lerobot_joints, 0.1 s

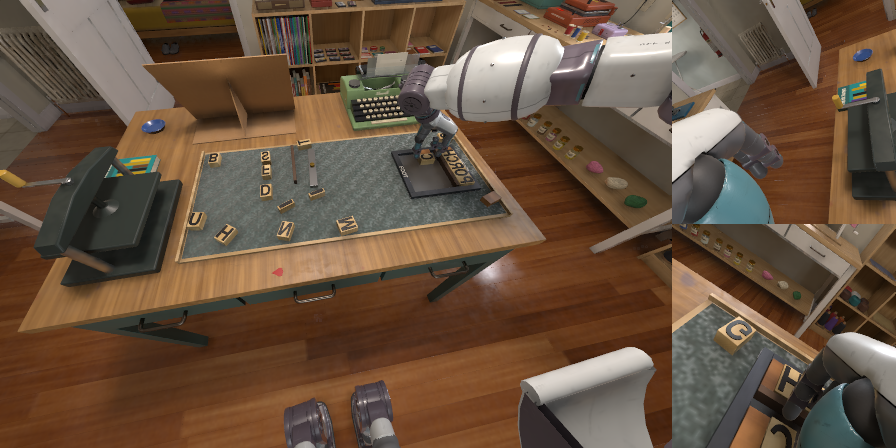R joints 126 53 -116 92 66 -94 137, 753 -465 50, 0 0 -100, -8 -100 0, 35, tips 22 19 154, 22 96 155, 9 55 82. L joints 146 115 -74 137 82 -99 44, 370 563 395, 0 0 -100, -88 -48 0, 119, tips 22 14 152, 30 -130 154, 6 -130 154. Torso joints 384. Base. Camera 221 -16 560, 53 -12 -84, -23 -97 0
{"right_j1.pos": 126.3, "right_j2.pos": 52.8, "right_j3.pos": -116.4, "right_j4.pos": 92.2, "right_j5.pos": 66.3, "right_j6.pos": -94.2, "right_j7.pos": 136.9, "right_grip.pos": 30, "right_thumb_x.pos": 22.5, "right_thumb_y.pos": 19.4, "right_thumb_z.pos": 153.6, "right_index_x.pos": 21.7, "right_index_y.pos": 95.7, "right_index_z.pos": 155.0, "right_middle_x.pos": 8.6, "right_middle_y.pos": 54.6, "right_middle_z.pos": 82.4, "left_j1.pos": 146.2, "left_j2.pos": 115.1, "left_j3.pos": -74.3, "left_j4.pos": 136.7, "left_j5.pos": 82.5, "left_j6.pos": -99.3, "left_j7.pos": 44.0, "left_grip.pos": 100, "left_thumb_x.pos": 21.5, "left_thumb_y.pos": 13.6, "left_thumb_z.pos": 151.9, "left_index_x.pos": 29.9, "left_index_y.pos": -129.6, "left_index_z.pos": 153.6, "left_middle_x.pos": 5.8, "left_middle_y.pos": -130.2, "left_middle_z.pos": 154.5, "t1.pos": 384.0, "forward.pos": 0.0, "left.pos": 0.0, "turn_left.pos": 0.0}

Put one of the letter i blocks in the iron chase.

{"right_j1.pos": 127.8, "right_j2.pos": 53.0, "right_j3.pos": -116.2, "right_j4.pos": 93.5, "right_j5.pos": 67.0, "right_j6.pos": -95.6, "right_j7.pos": 136.8, "right_grip.pos": 29, "right_thumb_x.pos": 21.9, "right_thumb_y.pos": 20.0, "right_thumb_z.pos": 153.6, "right_index_x.pos": 21.7, "right_index_y.pos": 95.4, "right_index_z.pos": 155.0, "right_middle_x.pos": 8.6, "right_middle_y.pos": 54.6, "right_middle_z.pos": 87.9, "left_j1.pos": 146.2, "left_j2.pos": 115.1, "left_j3.pos": -74.3, "left_j4.pos": 136.7, "left_j5.pos": 82.5, "left_j6.pos": -99.2, "left_j7.pos": 44.0, "left_grip.pos": 100, "left_thumb_x.pos": 21.6, "left_thumb_y.pos": 13.5, "left_thumb_z.pos": 151.9, "left_index_x.pos": 29.9, "left_index_y.pos": -129.6, "left_index_z.pos": 153.6, "left_middle_x.pos": 5.8, "left_middle_y.pos": -130.2, "left_middle_z.pos": 154.5, "t1.pos": 383.8, "forward.pos": 0.1, "left.pos": -0.1, "turn_left.pos": 0.0}
